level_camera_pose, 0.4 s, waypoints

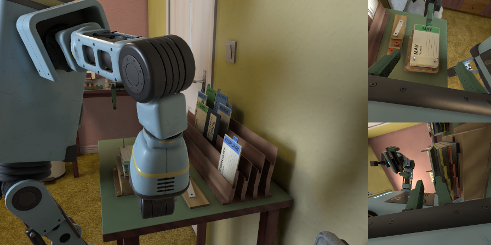R -117 360 730, -29 2 96, 1 100 -1, 24. L -173 245 935, 15 67 -73, -98 0 -20, 110. Base. Camera 470, 1 31 95, 100 -2 0
R471590432471502596501600499024 L457561484515567427402500480110 B500500500

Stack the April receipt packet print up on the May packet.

R480582438457514589517598493024
